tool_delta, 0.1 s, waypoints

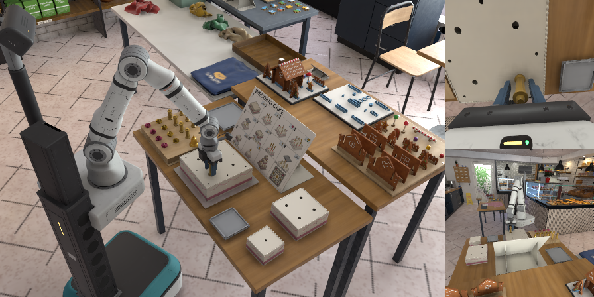R -44 1210 1250, 1 100 -1, 55 -1 -83, 38. Base. Camera 1330, 0 66 75, 100 -1 0

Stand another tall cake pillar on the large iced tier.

R501501476501500498500
